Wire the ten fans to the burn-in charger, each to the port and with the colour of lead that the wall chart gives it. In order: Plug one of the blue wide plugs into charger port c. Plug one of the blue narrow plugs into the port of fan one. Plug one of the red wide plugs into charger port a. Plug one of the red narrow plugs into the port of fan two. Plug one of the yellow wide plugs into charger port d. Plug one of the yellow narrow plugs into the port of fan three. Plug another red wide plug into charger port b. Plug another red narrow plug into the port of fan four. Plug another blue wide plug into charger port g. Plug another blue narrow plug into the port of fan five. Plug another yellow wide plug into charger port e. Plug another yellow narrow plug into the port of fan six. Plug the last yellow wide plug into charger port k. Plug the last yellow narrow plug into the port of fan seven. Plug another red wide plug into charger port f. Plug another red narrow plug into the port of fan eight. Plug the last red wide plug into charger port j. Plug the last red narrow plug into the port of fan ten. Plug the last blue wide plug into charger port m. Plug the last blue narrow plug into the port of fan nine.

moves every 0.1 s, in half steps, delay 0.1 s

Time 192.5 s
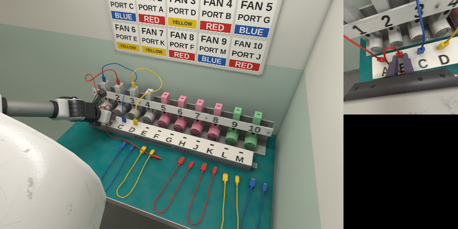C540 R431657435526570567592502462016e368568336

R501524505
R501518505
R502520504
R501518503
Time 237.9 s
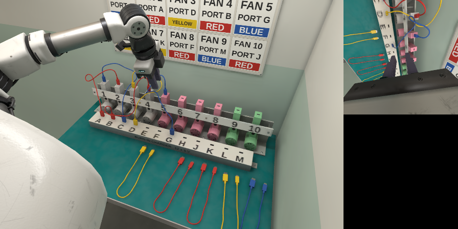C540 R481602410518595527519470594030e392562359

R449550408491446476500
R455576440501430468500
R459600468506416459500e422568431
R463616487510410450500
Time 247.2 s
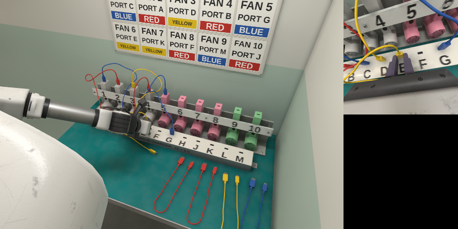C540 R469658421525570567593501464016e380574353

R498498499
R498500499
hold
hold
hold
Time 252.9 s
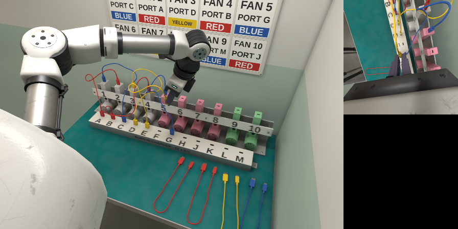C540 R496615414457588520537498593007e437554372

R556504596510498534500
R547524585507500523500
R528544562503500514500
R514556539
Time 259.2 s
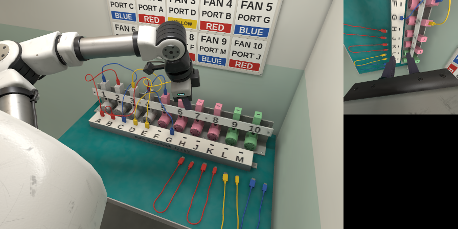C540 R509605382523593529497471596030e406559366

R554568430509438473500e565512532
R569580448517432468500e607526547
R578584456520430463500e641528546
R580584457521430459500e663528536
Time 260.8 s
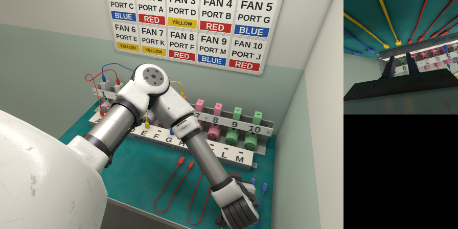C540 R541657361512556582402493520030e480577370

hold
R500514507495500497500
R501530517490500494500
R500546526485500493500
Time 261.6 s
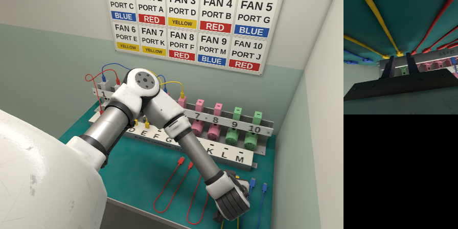C540 R541668367516563576402499521030e474582373

hold
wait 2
R501500498500500500470
hold
hold
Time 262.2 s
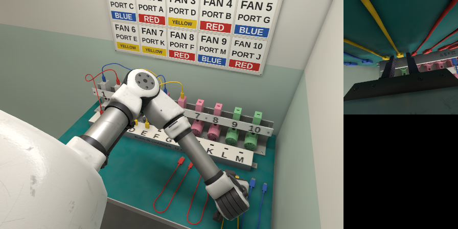C540 R541668367516563576402499521030e474582373

hold
hold
hold
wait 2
R500484500501504503500
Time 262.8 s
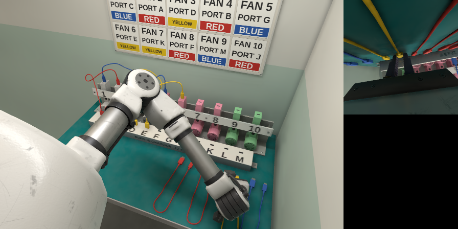C540 R541668367516563576402499521016e474582373

R497464501501510510500
R495444501504524528500
R491436504507540546500
R485442505511558563500e482414487
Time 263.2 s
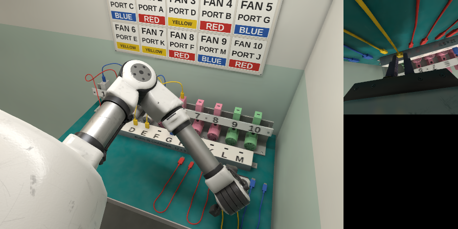C540 R540658368517564575409482536016e472571372

R480454506511570575500e465444495
R476464509512576580500e448480508
R477468511514578581500e440494515
R477476514514580581500e441496513
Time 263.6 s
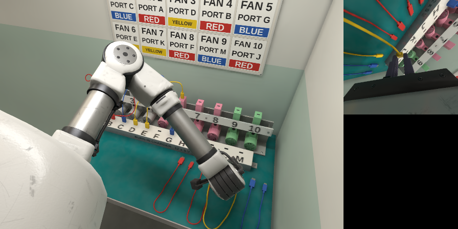C540 R536650369519567572459439568016e463564373

R480482518516582580500e444498510
R479492522516584578500e445502509
R481500528516584578500e449496506
R482504529517584576500e453498504
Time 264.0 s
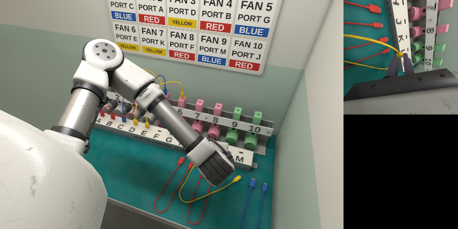C540 R532648373521570568537430561016e452563375

R482504529518584574500e453504504
R481504531518586574500e447508505
R484504534518586574500e455498501
R493506545520586571500e467490496
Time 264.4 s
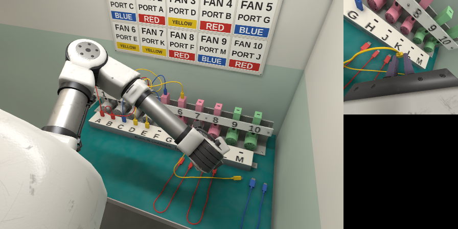C540 R528649380523573564591460514016e442563376

R505510557519582565500e475502499
R516516566515566552500e487506502
R522522567509544536500e506504501
R519518549506524518500e513504501
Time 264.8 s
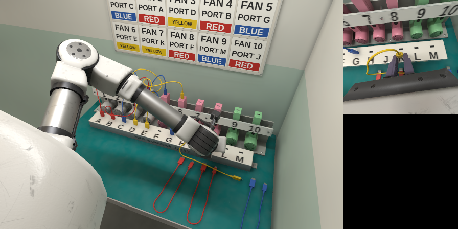C540 R531652392524575561595497467016e440563376

R511512528
R504506512502502501500
hold
hold
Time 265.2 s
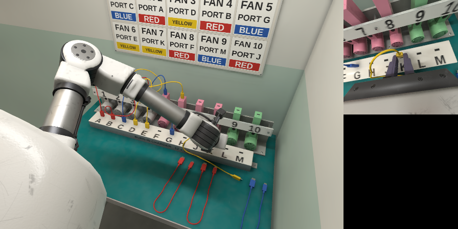C540 R532653396524575561593500464016e441564376

hold
R500504500499500502500
R500510500496502502500
R502514501495502504500
R500514500495502504500
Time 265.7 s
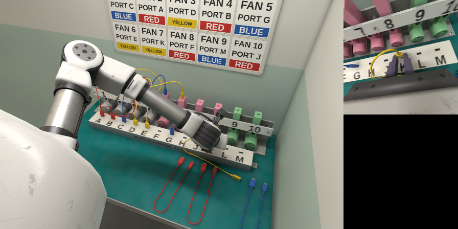C540 R532654396524576560593500463016e441565376

R500512500
R499510502
R498510503
R498512503
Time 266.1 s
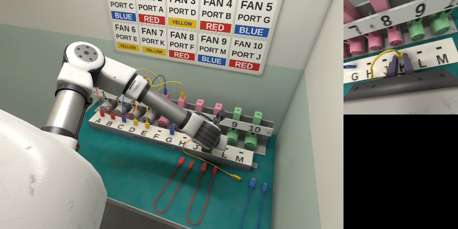C540 R532656397523577559593501462016e442566376

R501512503
R503514502
R503514502
R501514503
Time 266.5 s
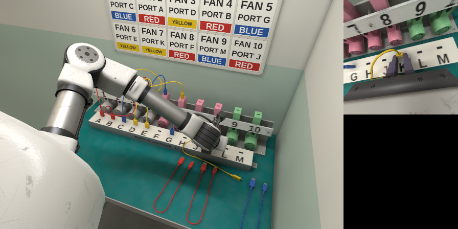C540 R532657397523577560593502463016e443566377

R501518503
R500520504
R501522505
R501518505
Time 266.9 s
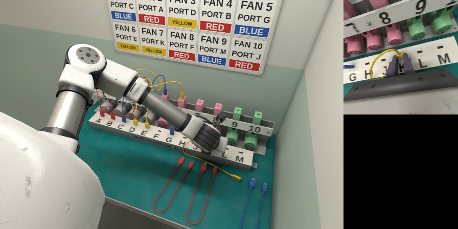C540 R532658397523577559593501462016e442567377

R501520505
R502518504
R501510503
R500502500
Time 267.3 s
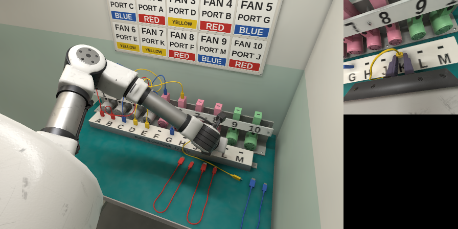C540 R532658397523577560593501463016e443567377

R498500499
hold
hold
R500500500499500502514
hold
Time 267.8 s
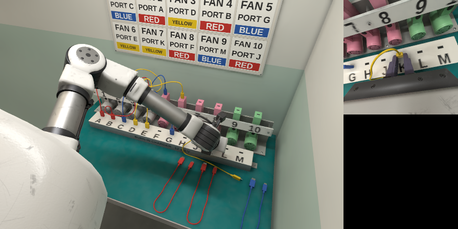C540 R532658397523577559593501462016e442567377

hold
hold
R500498500
hold
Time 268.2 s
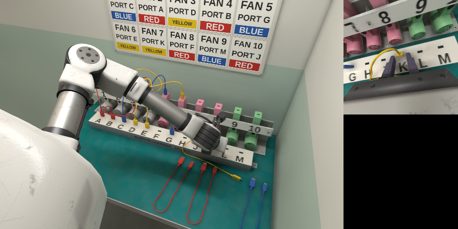C540 R532658397523578559593501462030e442567377

hold
hold
R498490492
R493478481498498499500
R490462463491492499500e484484495
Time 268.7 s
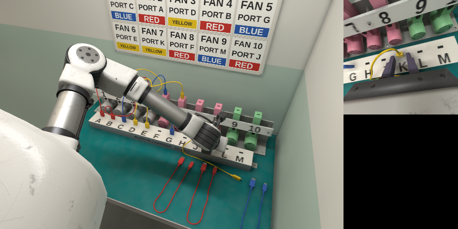C540 R532657396523578559593501462030e442565376

R487454445478484498495e471498498
R492460429456466499500e482514503
R494472421437448496493
R508486425426438487500
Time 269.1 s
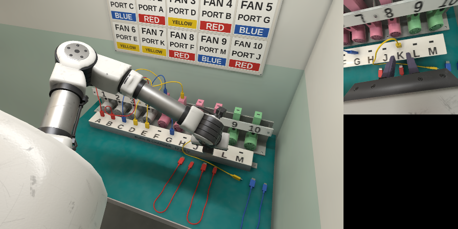C540 R530649384515588544598494479030e438566376

R520496437425436473500
R532506456425436459500
R539508470424436449500
R542510477421436449500
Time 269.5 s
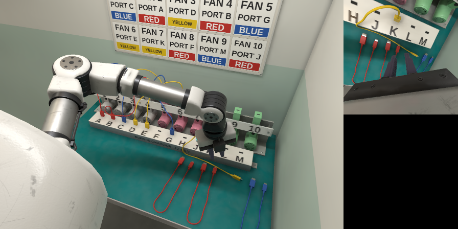C540 R534648373525597503592475530023e428582378

R542510481419440453500
R541520483425450459500
R538530488439460462500
R529534492460472473500
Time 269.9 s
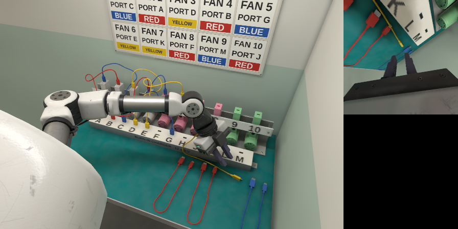C540 R542651369558576471564479574023e417609374

R518530497481482481500
R508518498494492491500
R503508499498498496500
hold
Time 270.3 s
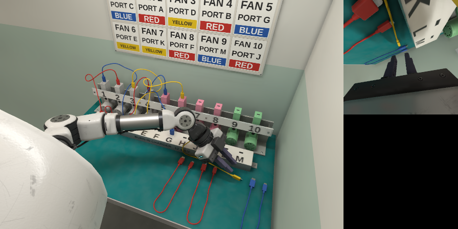C540 R545656368569565469553484583023e415617371

hold
hold
R507512497
R515528495
R521546492497502501500
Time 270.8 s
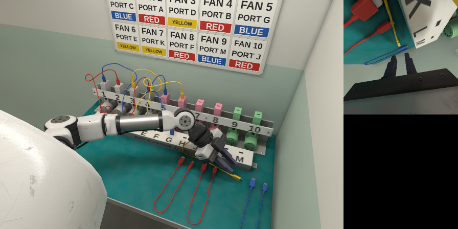C540 R546658368569565469553484583023e417618371

R523552493
R518540494
R511522497
hold
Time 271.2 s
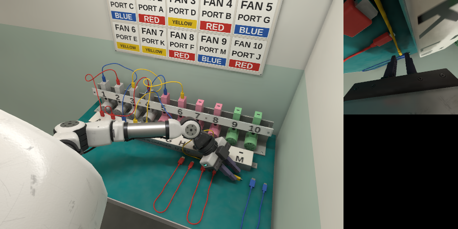C540 R550667367569565467554485583023e421622370

hold
R500502500
R500502500500500500477
hold
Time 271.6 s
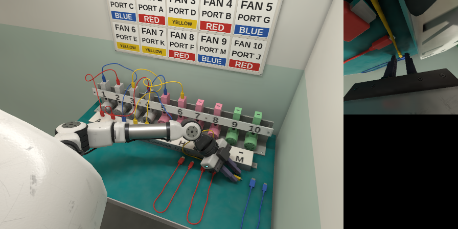C540 R551667367569565467554485583023e421623370

hold
hold
hold
R500500500
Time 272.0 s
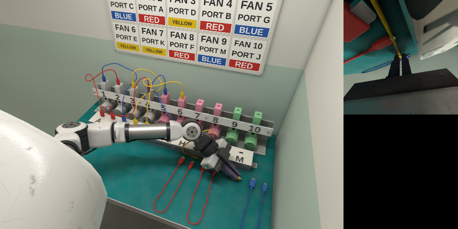C540 R551667367569565467554485583007e421623370

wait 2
R500484500
R497466501501498505500
R489436507508496517500
R477414511513492532500
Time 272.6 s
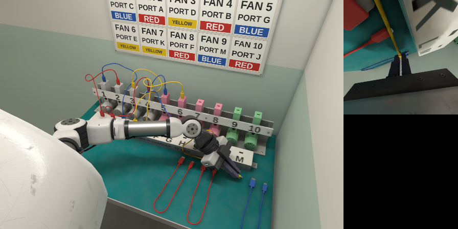C540 R550661367566568470553486583007e421616373

R459402517521488550500
R444402522529486564500
R436398529533484572500e563312508
R434398535534482575500
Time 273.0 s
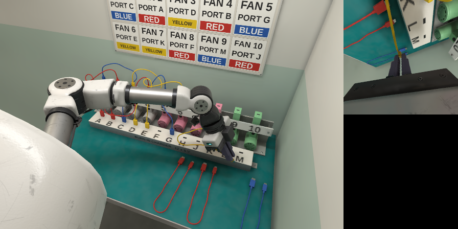C540 R540641371536593489550491586007e428580378

R436406550532482574500
R444416569532484571500e591400478
R454430591527486568500e595448483
R462442608523488566500e604470484
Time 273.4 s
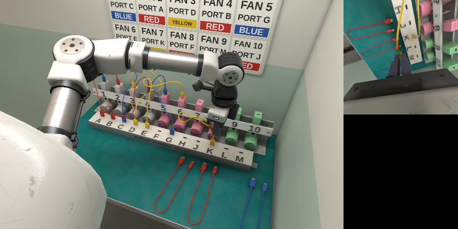C540 R528623384488599512543494590007e445559374

R468450617521490562500e607474479
R474456620521492557500e604480475
R482474621516492547500e600506479
R492494620511494535500
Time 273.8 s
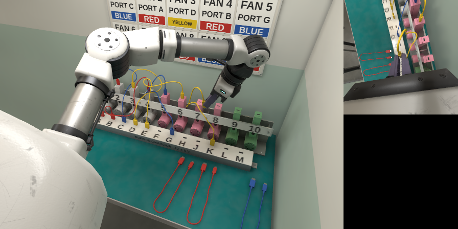C540 R523614408451584521537498593007e466556370

R497518604508498526500
R501532583506500518500
R503546553
R505552531
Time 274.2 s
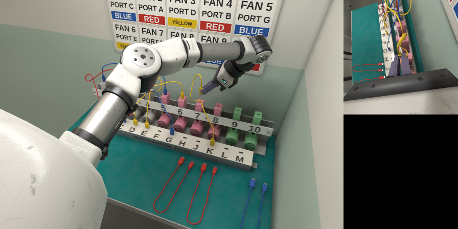C540 R523619424440577523535499594007e479565368

R504546516
R502530508
R500514504
hold
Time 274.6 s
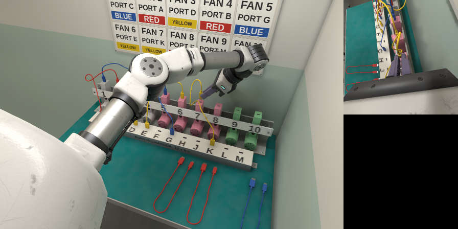C540 R524625427440576524536499593007e481570368

hold
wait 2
R501506498501500503500
R501510498502500504500
R500512500502500504500
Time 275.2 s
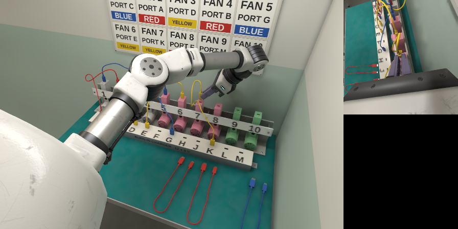C540 R524626427439576524536499593007e482570368

R500512500502500504500
R498512499
R501512498
R500512500
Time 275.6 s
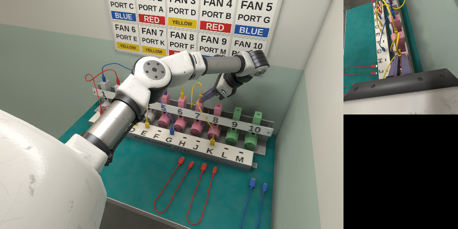C540 R524628427438574525536499593007e482571368

R500512500
R497516501
R496518502
R496516502
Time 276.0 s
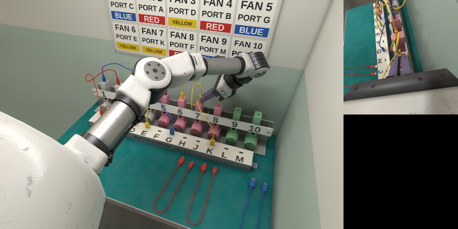C540 R524629427437574526536498593007e482572368

R497516501
hold
hold
hold
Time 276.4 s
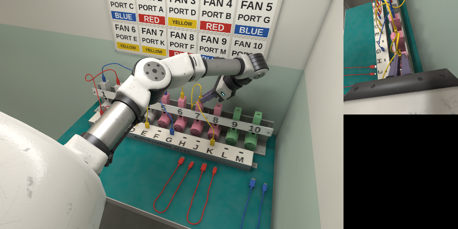C540 R524630427438574526536498593007e482572368

R497512501
R497516501
R497518501
R496520502
hold
R497518501
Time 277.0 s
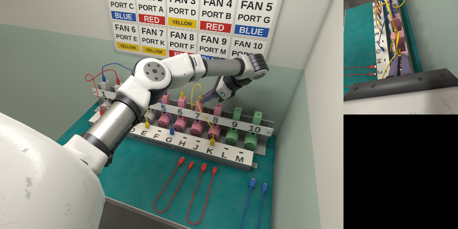C540 R524630427437573526536498593007e483572368

R500510500
R500502500
hold
R500500500
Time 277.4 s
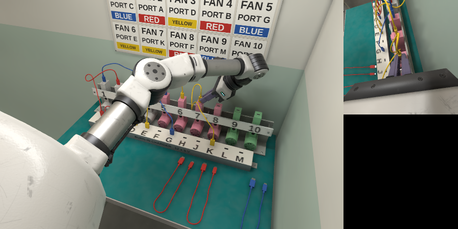C540 R524630427438574525536499593007e482572368

hold
hold
R501500498500500500514
hold
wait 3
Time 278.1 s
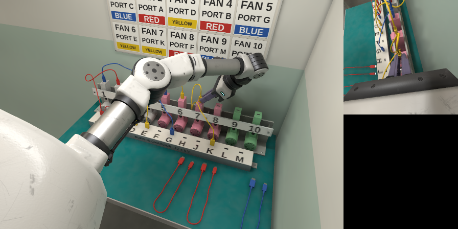C540 R524630427438574525536499593018e482572368

hold
R499500502
hold
hold
hold
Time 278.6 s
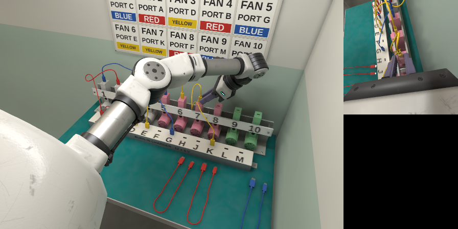C540 R524630427438574525536499593021e482572368

R505486499500500493500
R513464498500504484500
R517430499501510463500
R519406495501516442500
R511392490499520422500
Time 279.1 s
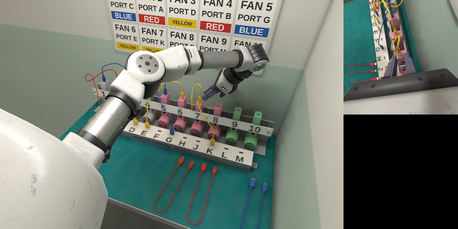C540 R526620426453583528540492591021e470561370

R502396478497522416503e311444513
R483420452497514425500e312500516
R469450425494500440505e334546515
R457484401493484458500e364548504
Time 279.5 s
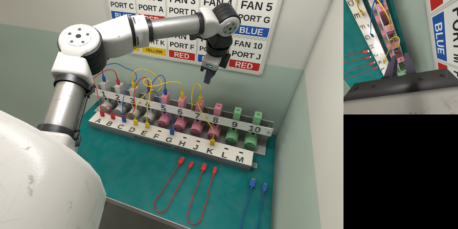C540 R526603421499595530542473587021e442555373

R451504388489474472500
R448516379486470480500
R447522381485468482504
R449534392489460479500
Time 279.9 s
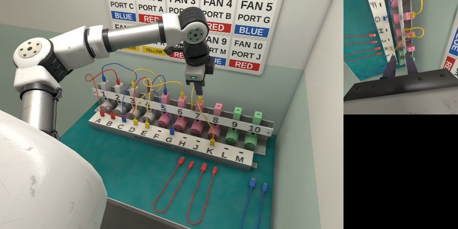C540 R516602397519595526519470594030e414561370

R455548409493452477500
R461576441499438467500e432534477
R468602471504424458500e437556485
R473616491508418449500e444576489
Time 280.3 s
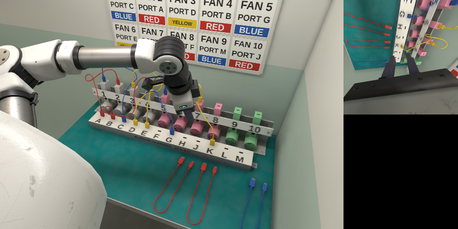C540 R507614382527591533478473594030e400567366

R476618497508420444500e455604493
R479616499508428444500
R484612500508438449500
R490604501507454462500
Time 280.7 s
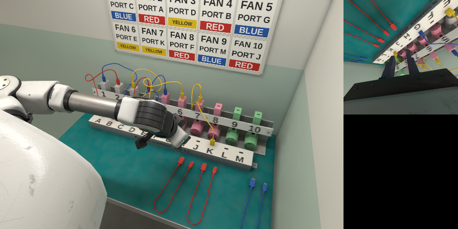C540 R502638381535576554426487566030e392591364

R495592501507468476500
R496570502507480488500
R499546502506488494500
R499522502
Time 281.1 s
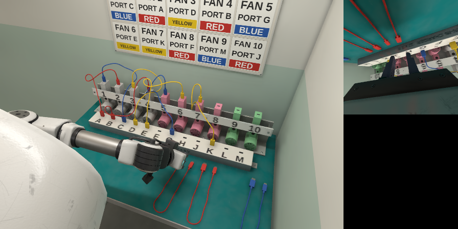C540 R501655381535568565413498549030e393608362

R499508502500498500500
hold
hold
hold
